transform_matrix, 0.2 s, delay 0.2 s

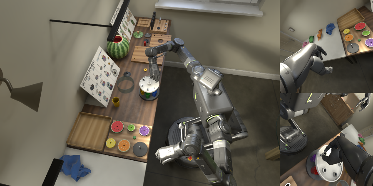R 358 -281 162, 0 5 -100, -12 99 5, 4, tips 15 33 124, 16 60 125, 7 45 63, -10 43 56, -22 41 51. L 434 350 319, 0 0 -100, -100 0 0, 33, tips 15 -13 125, 15 -80 126, 6 -43 74, -10 -41 66, -22 -39 59. Base. Camera 567 596 1314, -5 -55 -83, -99 13 -3
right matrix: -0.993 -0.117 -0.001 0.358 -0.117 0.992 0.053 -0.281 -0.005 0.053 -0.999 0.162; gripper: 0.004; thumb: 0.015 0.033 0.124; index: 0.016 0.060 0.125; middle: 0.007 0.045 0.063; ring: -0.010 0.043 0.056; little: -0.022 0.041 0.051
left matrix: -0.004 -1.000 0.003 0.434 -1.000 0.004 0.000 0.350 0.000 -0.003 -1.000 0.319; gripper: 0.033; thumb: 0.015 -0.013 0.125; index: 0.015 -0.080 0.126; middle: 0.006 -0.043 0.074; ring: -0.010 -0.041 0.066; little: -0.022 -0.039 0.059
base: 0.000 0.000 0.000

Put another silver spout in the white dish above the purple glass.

right matrix: -0.993 -0.117 -0.002 0.359 -0.117 0.991 0.058 -0.281 -0.005 0.058 -0.998 0.151; gripper: 0.000; thumb: 0.016 0.040 0.122; index: 0.017 0.052 0.123; middle: 0.007 0.045 0.064; little: -0.021 0.041 0.052
left matrix: -0.004 -1.000 0.004 0.434 -1.000 0.004 0.001 0.350 -0.001 -0.004 -1.000 0.320; gripper: 0.034; index: 0.015 -0.079 0.126; ring: -0.010 -0.040 0.065; little: -0.021 -0.039 0.059
